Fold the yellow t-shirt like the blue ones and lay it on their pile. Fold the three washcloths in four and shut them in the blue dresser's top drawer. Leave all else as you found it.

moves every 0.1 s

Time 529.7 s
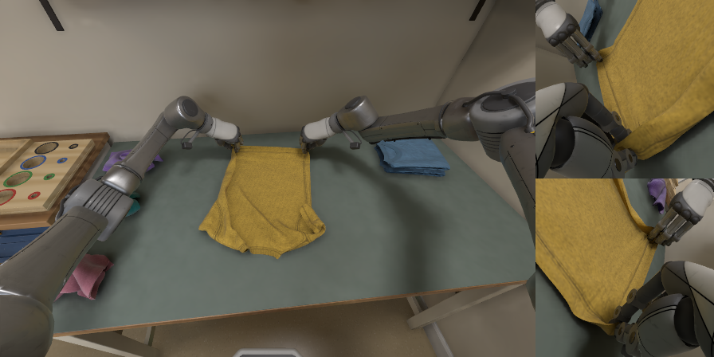C546 R539631414500589545400500500000t520560629i528566638m506546630r489551631e599547323 L467631414501589545400501501000t519446631i526436637m506443635r488448631e412595316 E500546

Rt502522486 Lt503474484
Rt502522486 Lt503474484
Rt502522486 Lt503474484
Rt502522486 Lt503474484
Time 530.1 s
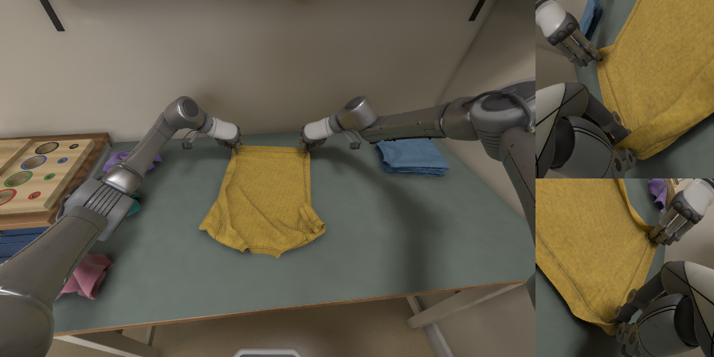C546 R539631414501589545400500501000t520560629i528566638m506546630r489551631e599547324 L466631415501589545400500501000t519446631i526436637m506443635r488448631e412595317 E500546

Rt502522486 Lt503474484
Rt502522486 Lt503474484
Rt502522486 Lt503474484
Rt502522486 Lt503474484e498493504
Rt502522486 L500498499t503474484e491483505
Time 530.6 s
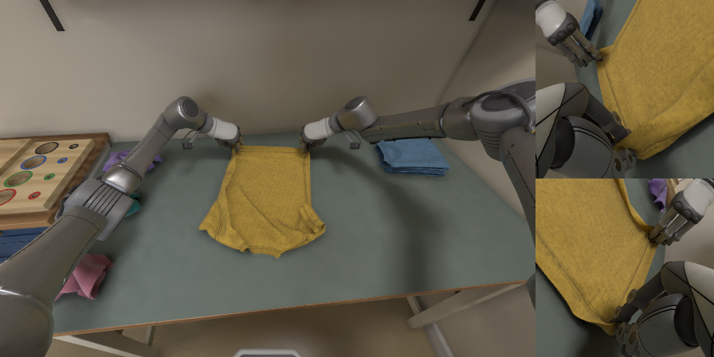C546 R539631414501589545400500501000t520560629i528566638m506546630r489551631e599547324 L467631415501589545400500501000t519446631i526436637m506443635r488448632e411594317 E500546

R500499499t502522486 Lt503474484e488477507
Rt502522486 Lt503474484e488476507
Rt502522486 Lt503474484e490476507
Rt502522486 Lt503474484e493476507
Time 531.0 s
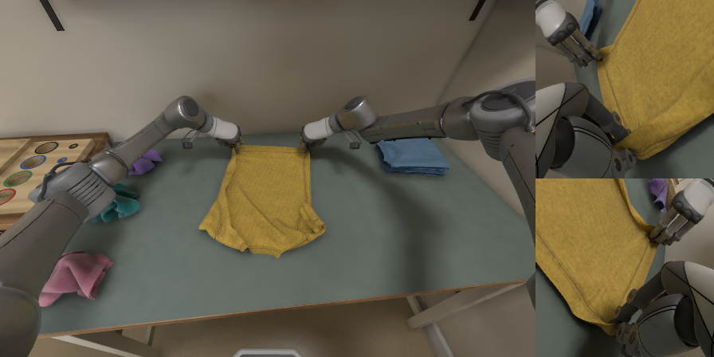C546 R539631414501589545400500501000t520560629i528566638m506546630r489551631e599547324 L467631415500589545400500501000t519446631i526436637m506443635r488448631e404584319 E500546

Rt502522486 Lt503474484e495476507
Rt502522486 L499499499500500500500t503474484e497476507
Rt502522486 Lt503474484e499476507
Rt502522486 Lt503474484e500477506
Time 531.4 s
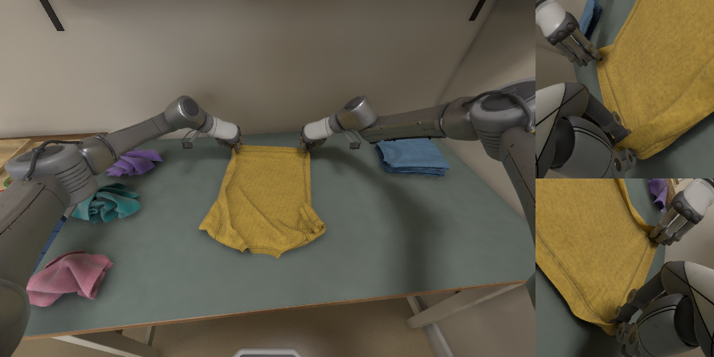C546 R539631414501589545400500501000t520560629i528566638m506546630r489551631e599547324 L467631415500589545400500501000t519446631i526436637m506443635r488448631e401573321 E500546

Rt502522486 Lt503474484e501479505
Rt502522486 Lt503474484e503479506
Rt502522486 Lt503474484e505479507
Rt502522486 Lt503474484e506480506
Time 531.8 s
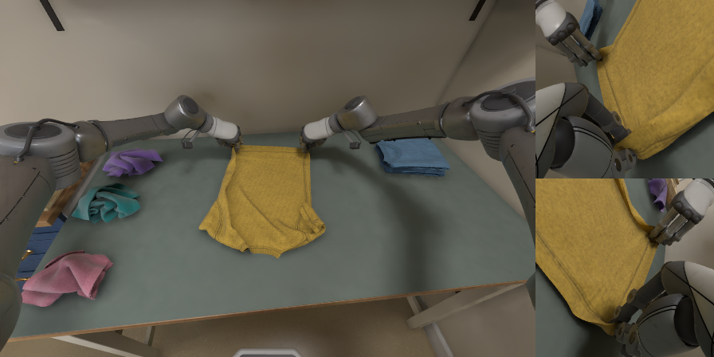C546 R539631414501589545400500501000t520560629i528566638m506546630r489551631e599547324 L467631415500589545400500501000t519446631i526436637m506443635r488448631e400563323 E500546

Rt502522486 Lt503474484e506480504
Rt502522486 Lt503474484e507481504
Rt502522486 Lt503474484e508485505
Rt502522486 L499499499t503474484
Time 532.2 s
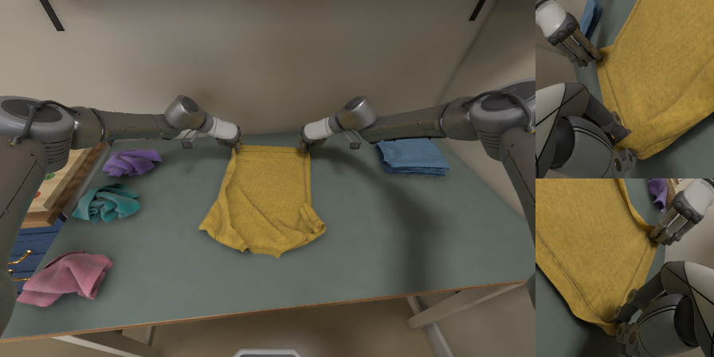C546 R539631414501589545400500501000t520560629i528566638m506546630r489551631e599547324 L467631415501589545400500501000t519446631i526436637m506443635r488448631e402553325 E500546

Rt502522486 Lt503474484
Rt502522486 Lt503474484
Rt502522486 Lt503474484
Rt502522486 Lt503474484
R501501500t502522486 L500500499t503474484
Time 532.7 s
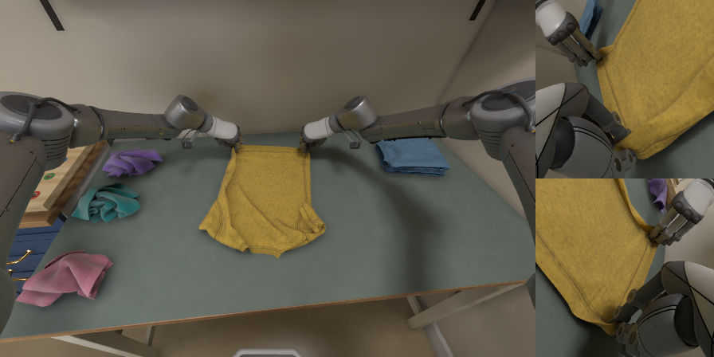C546 R539631414501589545400500501000t520560629i528566638m506546630r489551631e599547324 L466631415500589545400500501000t519446631i526436637m506443635r488448631e402553325 E500546

R501504501t502522486 L499505501t503474484
R500507502500500501500t502522486 L499509503t503474484
R500508503t502522486 L498509504t503474484
R501505502t502522486 L498507503t502476486i495527488r500499500
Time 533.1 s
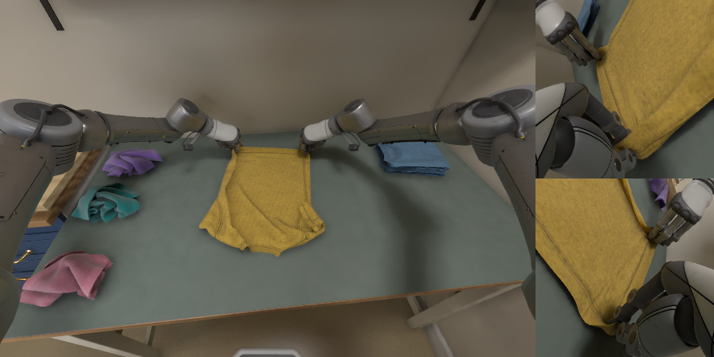C546 R539634416500589545400499500000t520560629i528566638m506546630r489551631e598550324 L466634416501589545400500501000t519446631i526436637m506443635r488448631e404556325 E500546

R500501500t502522486 Lt500488494i497518492m500504497r500495500
R500499499t502522486 Lt498507502i498506497m500497500r500492500
Rt502522486 L500499499t497517504i499500498m500493500r500492500
Rt502522486 Lt496520504i498500498m500493500r500491500
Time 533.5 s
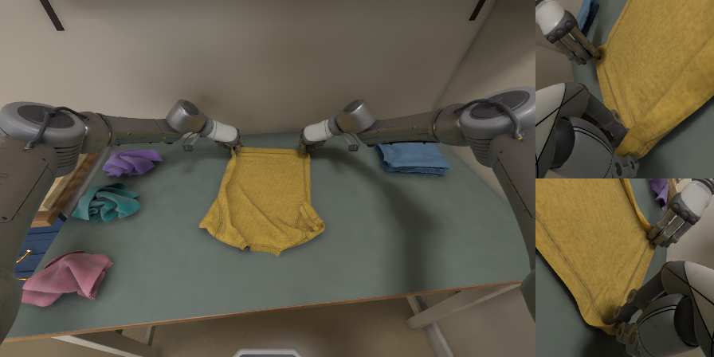C546 R539634416500589545400499500000t520560629i528566638m506546630r489551631e597551325 L466635417500589545400500501000t518453632i525437636m506439635r488440631e404557325 E500546

Rt502522486 L500499499t497516503m500495500r500494500
Rt502522486 Lt499505500m500499500
Rt502522486 Lt500499500
Rt502522486 Lt500500499i501496500m500498500r500497500
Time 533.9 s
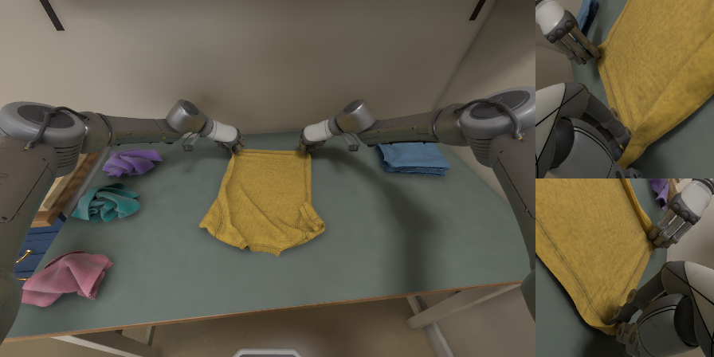C546 R540634416500589545400499500000t520560629i528566638m506546630r489551631e597551324 L466635417500589545400500501014t516465634i524435635m506435635r488434631e404557325 E500546

Rt502522486 Lt499504500i501494501m500494501r500494500
Rt502522486 Lt499504500m500495500
Rt502522486
Rt502522486
Rt502522486
Rt502522486 Lt500502500i500498500m500498500r500498500
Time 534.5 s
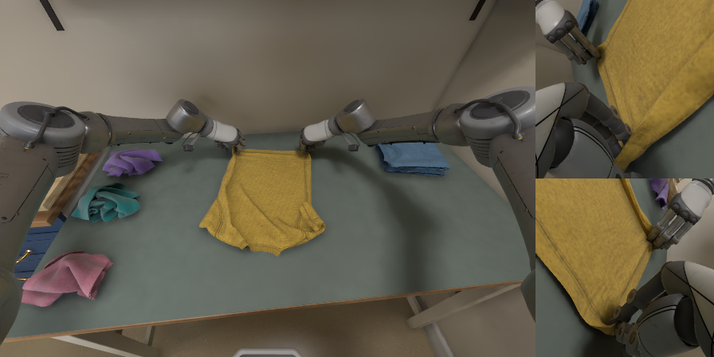C546 R540634416500589545400499500000t520560629i528566638m506546630r489551631e597551324 L466635417500589545400500501023t515469634i525430636m506430635r488429631e404557325 E500546

Rt502522486 Lt499504500i500496500m500496500r500496500
Rt502522486
Rt502522486
Rt502522486
Rt502522486
Rt502522486
Rt502522486
Rt502522486
Rt502522486
Rt502522486
Rt502522486
Rt502522486
R500499500t502522486 L500499500
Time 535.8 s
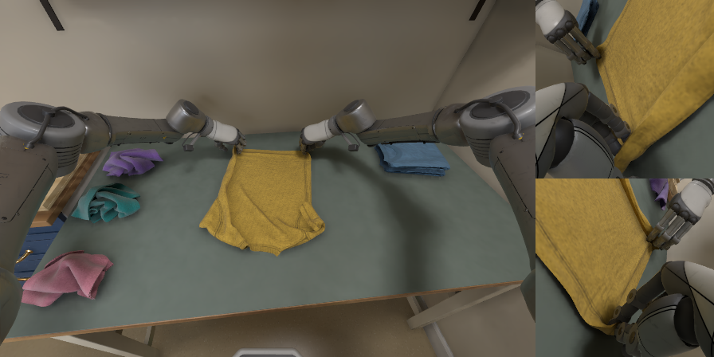C546 R540634416500589545400499500000t520560629i528566638m506546630r489551631e597551324 L466635417500589545400500501031t515473634i525426636m506426635r488425631e404557325 E500546

Rt502522486
Rt502522486
Rt502522486
Rt502522486
Rt502522486 L500497498
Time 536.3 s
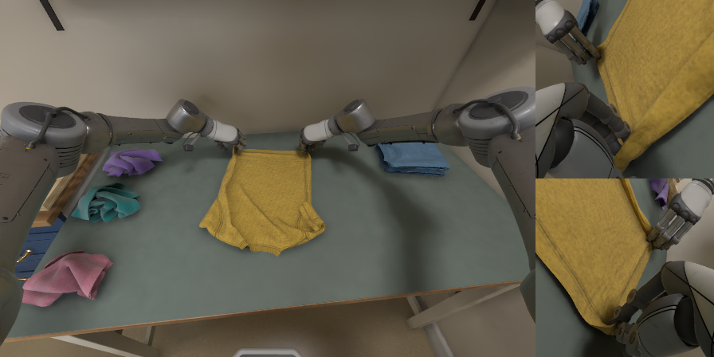C546 R540634416500589545400499501000t520560629i528566638m506546630r489551631e597551325 L466635417500589545400500501031t515473634i525426636m506426635r488425631e404557325 E500546

Rt502522486 L501484495t500502500i500497500m500498500r500498500
Rt502522486 L501468490500499500500
R501499498t502522486 L504462484498499501500e494465498
Rt502522486 L509467480495500500500t500501500m500499500e501464500
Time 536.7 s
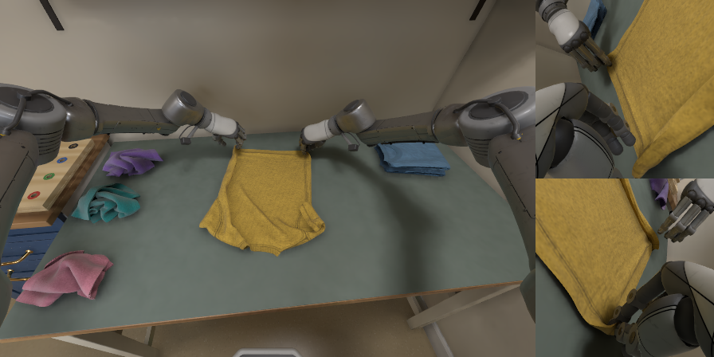C546 R540635416500589545400500500000t520560629i528566638m506546630r489551631e597551324 L466625414499589545400500500035t514475634i525423636m506424635r488423631e401547324 E500546

Rt502522486 L518472475493500500500e506467501
Rt502522486 L525476471493500500500e508471501
Rt502522486 L530480469493500500500e510475501
Rt502522486 L531485467493500500500
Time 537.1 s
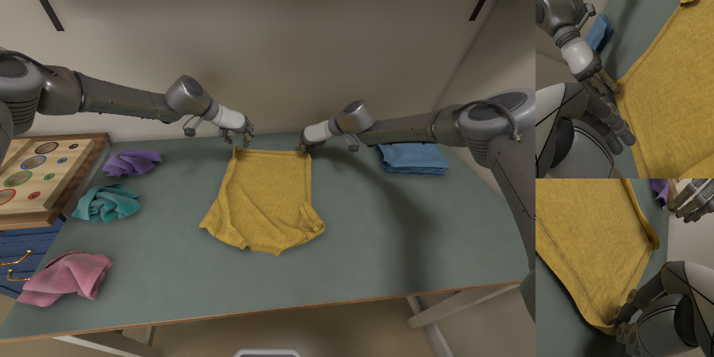C546 R540635416500589545400499500000t520560629i528566638m506546630r489551631e597552324 L476615402500593536400500500035t514475634i525423636m506423635r488423631e402533324 E500546

Rt502522486 L530491467493500500500
Rt502522486 L529497468493500500500
Rt502522486 L529499469494501500500
Rt502522486 L528500469494501500500
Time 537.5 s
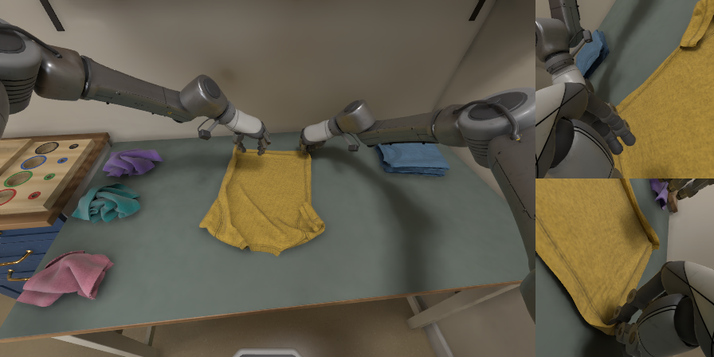C546 R540635416500589545400499500000t520560629i528566638m506546630r489551631e597552325 L489613388499596527400499500036t514475634i525423636m506423635r488423631e408525324 E500546

Rt502522486 L529500468494500500500
Rt502522486 L530501467494500500500
Rt502522486 L530501466494500499500
Rt502522486 L530502466494500499500
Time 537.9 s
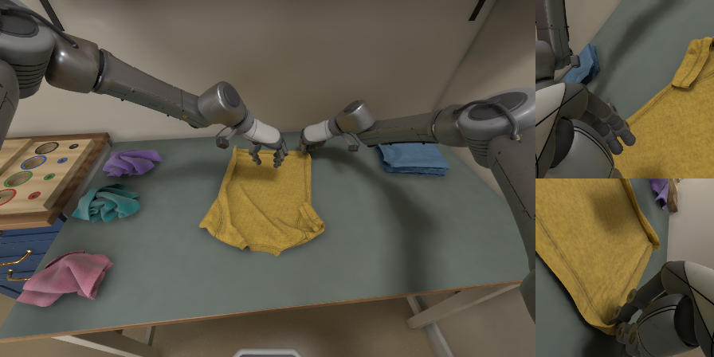C546 R540635416500589545400499501000t520560629i528566638m506546630r489551631e597552325 L501614374500598519400500500036t514475634i525423636m506423635r488423631e415520326 E500546

Rt502522486 L530502467494500500500
Rt502522486 L530502468494500500500
Rt502522486 L530503468494500500500
Rt502522486 L530503470494500500500
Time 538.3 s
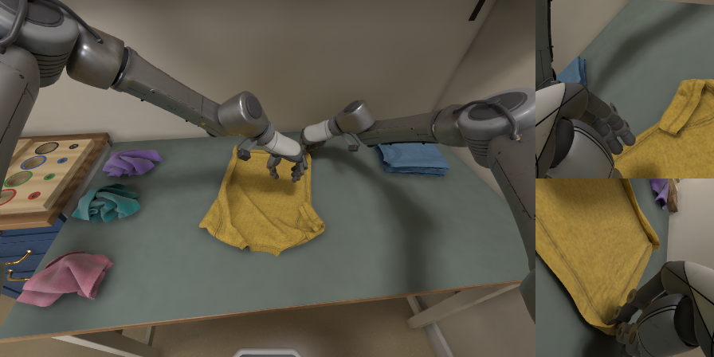C546 R540635416500589545400499501000t520560629i528566638m506546630r489551631e597552325 L514616360499599510400499500036t514475634i525423636m506423635r488423631e425517327 E500546

Rt502522486 L530504470494500500500
Rt502522486 L529505471495500499500
Rt502522486 L528506473496500499500
Rt502522486 L528509474496500499500
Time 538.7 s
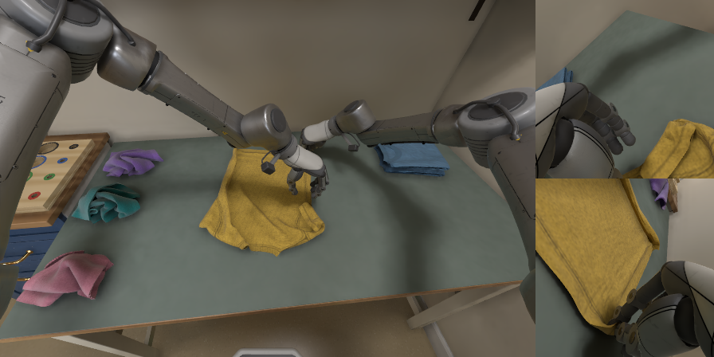C546 R540635416500589545400499501000t520560629i528566638m506546630r489551631e597552325 L527618348499600502400499500036t514475634i525423636m506423635r488423631e435517328 E500546

Rt502522486 L528515475
Rt502522486 L526522477
Rt502522486 L517517484
Rt502522486 L506507493
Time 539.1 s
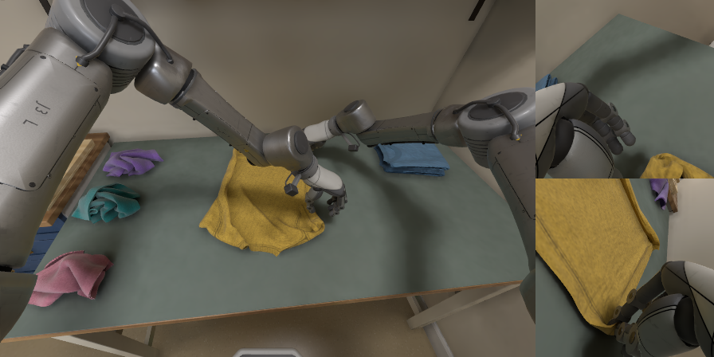C546 R539635416500589545400499501000t520560629i528566638m506546630r489551631e597552325 L538626339499600500400499500036t514475634i525423636m506423635r488423631e446521330 E500546

Rt502522486
Rt502522486
Rt502522486
Rt502522486
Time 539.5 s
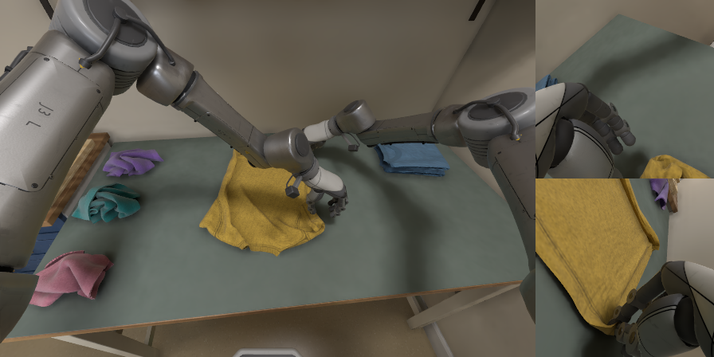C546 R540635416500589545400499500000t520560629i528566638m506546630r489551631e597552325 L538626339500600500400500500036t514475634i525423636m506423635r488423631e446522330 E500546

Rt502522486 L499501499500499500500
Rt502522486 L497507499500496500500
Rt502522486 L496512499500493500500
Rt502522486 L496514499500491500500
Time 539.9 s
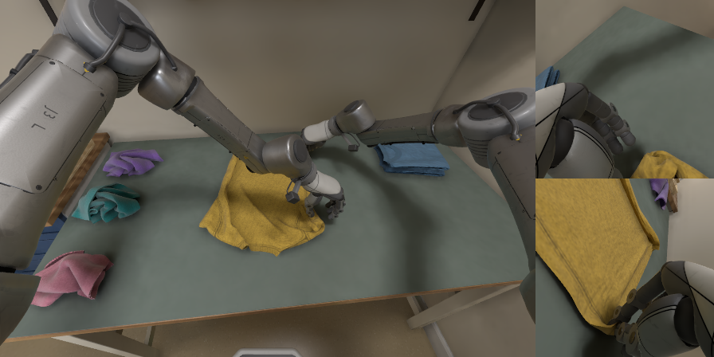C546 R540635416500589545400499501000t520560629i528566638m506546630r489551631e597552325 L537630339500600500400500493036t514475634i525423636m506423635r488423631e446523330 E500546

Rt502522486 L496514500500491500500
Rt502522486 L496514499500491500500
Rt502522486 L496512499500493500500
Rt502522486
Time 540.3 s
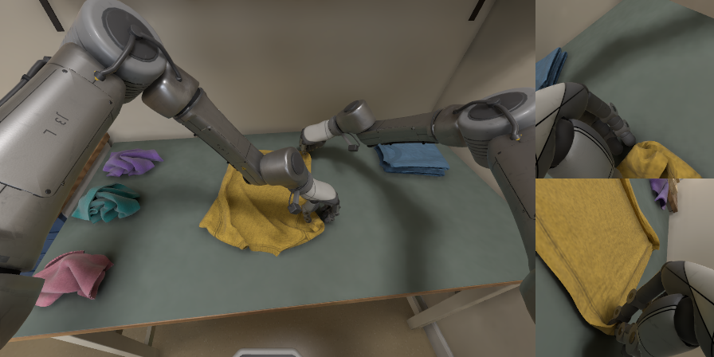C546 R540635416500589545400499500000t520560629i528566638m506546630r489551631e597552325 L536636339500600499402499481036t514475634i525423636m506423635r488423631e447526331 E500546

Rt502522486 L499501499501499500500
Rt502522486
Rt502522486
Rt502522486
Rt502522486 L499500499
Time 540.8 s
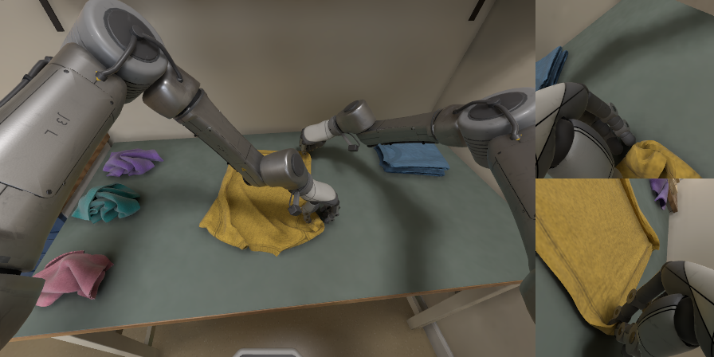C546 R540635416500589545400499501000t520560629i528566638m506546630r489551631e597552325 L536636339500600500402500481036t514475634i525423636m506423635r488423631e448526331 E500546

Rt502522486 L499501499
Rt502522486 L499502499
Rt502522486 L499502499
Rt502522486 L499502499
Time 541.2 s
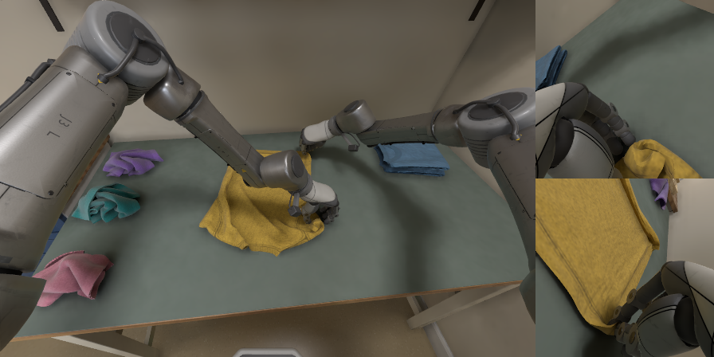C546 R540635416500589545400499501000t520560629i528566638m506546630r489551631e597552325 L536637339500600500402500481035t514475634i525423636m506423635r488423631e448527331 E500546

Rt502522486 L499502499
Rt502522486 L499502499
R499499499t502522486 Lt500501500
Rt502522486 L499502499
Rt502522486 Lt500499500i500502499m500502500r500502500
Rt502522486 Lt500495499i499505499m500501500r500505500
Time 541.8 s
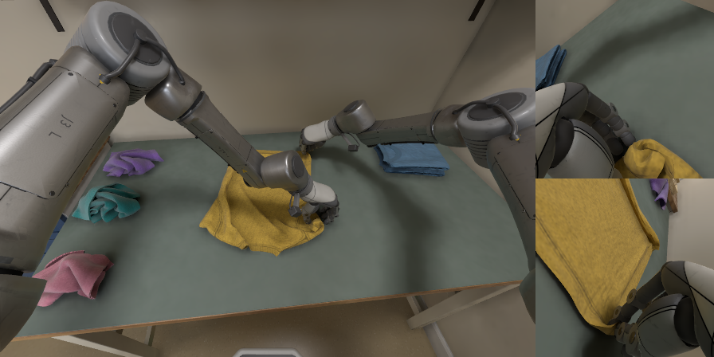C546 R540635416500589545400499501000t520560629i528566638m506546630r489551631e597552325 L536637339499600500402499481034t514475634i525424635m506424635r488424631e448527331 E500546

Rt502522486 Lt500501500i500501500r500501500
Rt502522486 L499502499t500497500i500501500m500501500r500501500
Rt502522486 Lt501488498i499505499m500504499r500503500
Rt502522486 Lt500499500i500502500m500502500r500501500
Rt502522486 Lt500495499i500502500r500502500
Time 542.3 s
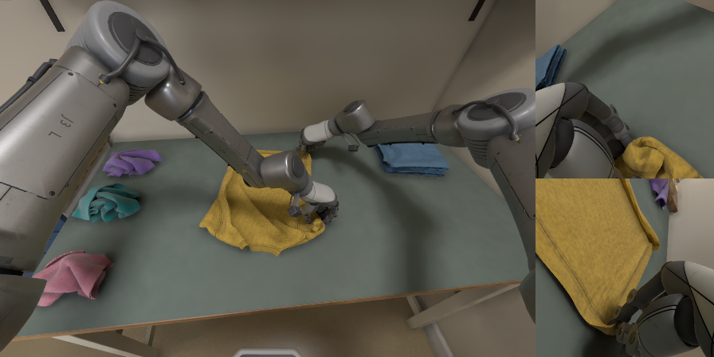C546 R540635417500589545400499500000t520560629i528566638m506546630r489551631e597552325 L536637339499600500402499481027t515472633i524429635m506427635r488428631e448527331 E500546

Rt502522486 Lt501482496i499508498m500504499r500504500
Rt502522486 Lt500500501i500499501m500500501r500499500
Rt502522486 Lt500496500i500501500m500501500r500501500
Rt502522486 Lt500491498i500505499m500504499r500503500
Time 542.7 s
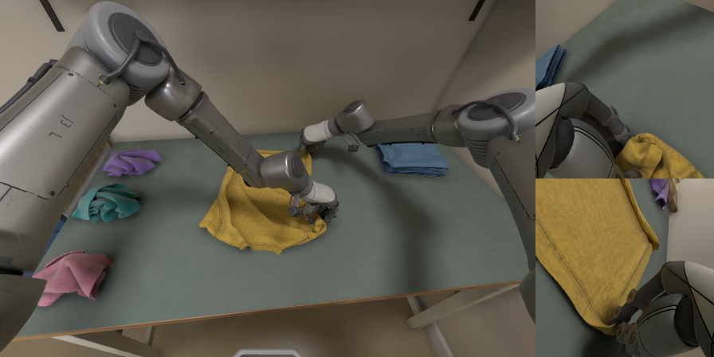C546 R540635416500589545400499500000t520560629i528566638m506546630r489551631e597552325 L536637339499600500402499481021t516466633i524430635m506428635r488428632e448527331 E500546

Rt502522486 Lt501484495i499512497m500507498r500507500
Rt502522486 Lt501486496i499509498
Rt502522486 Lt500494499i500503500m500503500r500504500
Rt502522486 L499501499t499502501i500500501r500503500
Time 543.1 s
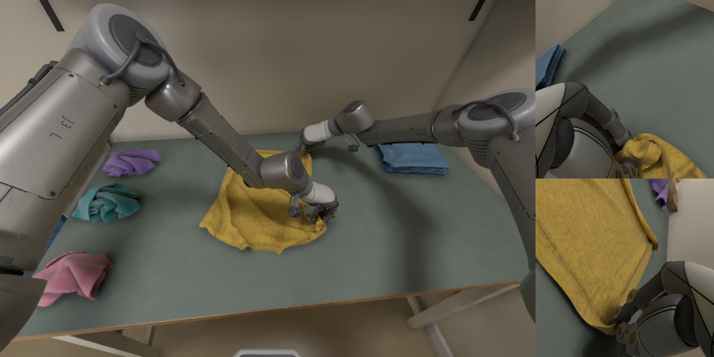C546 R540635416500589545400499500000t520560629i528566638m506546630r489551631e597552325 L536638339499600500402499481004t518457631i524439633m506435634r488435632e448528331 E500546

Rt502522486 Lt498503502i500499501m500500501r500503500
Rt502522486 L499502499t498504502r500503500
Rt502522486 Lt498505502i501499500r500503500
Rt502522486
Rt502522486 Lt499506502
Rt502522486 Li500500501
Rt502522486 Lt498507502i500498501m500499501r500497500
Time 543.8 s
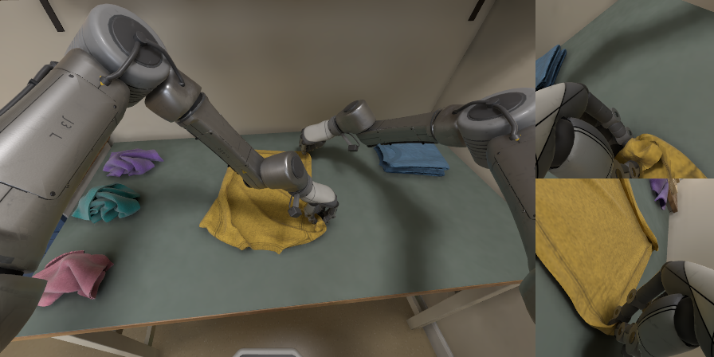C546 R540635417500589545400499501000t520560629i528566638m506546630r489551631e597552325 L536638339499600500402500481006t517458632i525437635m506435635r488440632e448528332 E500546

Rt502522486 Lt498509503i500496501m500498501r500493500
Rt502522486 L498503499t498509502i500495500m500497500r500492500
Rt502522486 Lt498511502m500498500
Rt502522486 L498503499t498512503i500497500
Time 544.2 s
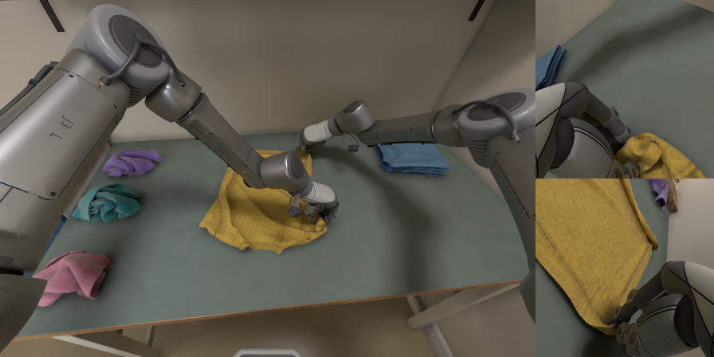C546 R539635417500589545400499501000t520560629i528566638m506546630r489551631e597552325 L536638339500600500402500481011t517459632i525432635m506432635r488432632e448528332 E500546

Rt502522486 Lt498507502i500501500r500502500
Rt502522486 Lt499498500i499505499m500502499r500506500
Rt502522486 Lt500490497i499510497m500505498
Rt502522486 L498502499t501485495i499511496m500506498
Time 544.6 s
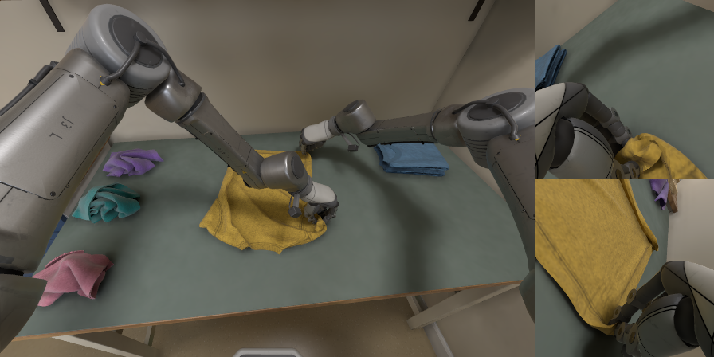C546 R539635417500589545400499500000t520560629i528566638m506546630r489551631e597552325 L536638339499600500402499481006t517457632i524437634m506434634r488436632e448528332 E500546

Rt502522486 Lt502480492i499512496m500506498
Rt502522486 Lt502477489i498513495m500506498
Rt502522486 Lt503474486i498516493m500507497r500501500
Rt502522486 Lt503473486i498517493m500507497r500502500
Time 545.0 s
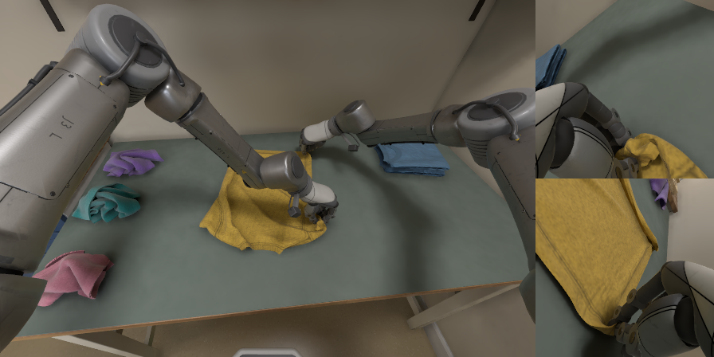C546 R540635416500589545400499501000t520560629i528566638m506546630r489551631e597552325 L536638339499600500402499481000t518454631i525438634m506437633r488437632e448528331 E500546

Rt502522486 Lt503473486m499507497
Rt502522486 Lt503473486i496518492m499508497r500502500
Rt502522486 L500502498t503473486
Rt502522486 Lt503473486i496519492m500508497
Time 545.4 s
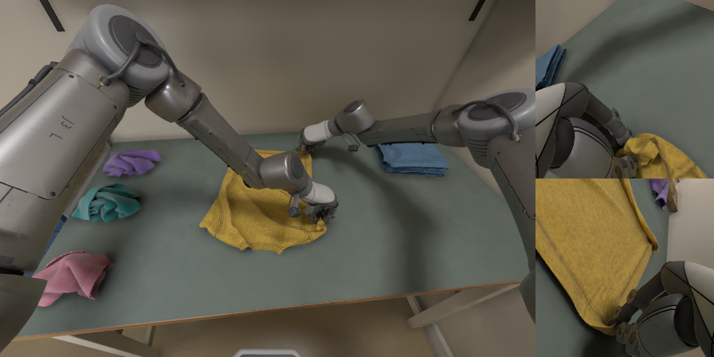C546 R540635416500589545400499500000t520560629i528566638m506546630r489551631e597552325 L536638339499600500402500481000t518453631i524437634m506439633r488440632e448528332 E500546

Rt502522486 Lt503473486r500501500
Rt502522486 Lt503472486i497520492m500508497
Rt502522486 Lt503472486
Rt502522486 L499502499t503472485r500501500
Rt502522486 Lt503471484i498522490m500509496r500502500
Rt502522486 Lt503471484
Rt502522486 Lt503471484
Rt502522486 Lt503471484
Rt502522486 Lt503471484
Rt502522486 Lt503471484
Rt502522486 Lt503471484
Rt502522486 Lt503471484
Rt502522486 Lt503471484
Rt502522486 Lt503471484
R498494499t502522486 L499496498500502500500t503471484
